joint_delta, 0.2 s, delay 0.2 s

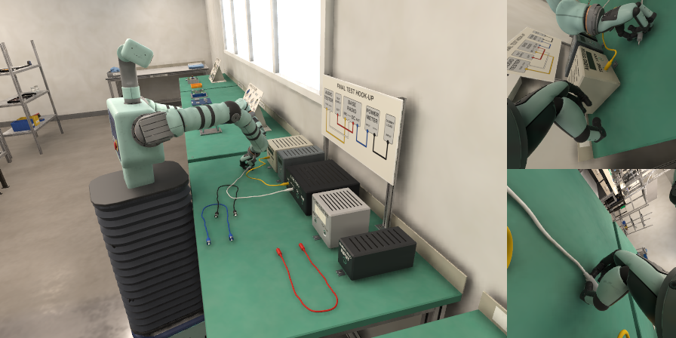R joints 100 12 -142 57 16 50 28, 509 19 847, 21 13 -97, -52 86 0, 1, tips 15 29 89, 15 48 90, 5 37 58. L joints 63 26 -23 47 100 -79 -63, 668 140 962, 40 -6 -91, -4 100 -8, 15, tips 14 -20 91, 14 -59 92, 5 -36 62. Torso joints 294. Base. Camera -135 -1375 1553, 40 82 -42, 88 -46 -7

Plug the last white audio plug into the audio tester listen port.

R513508502515500497503499t501509496i502491496m500500497 L500500500501500500501501t500500500i500500500m500500500 B500500500
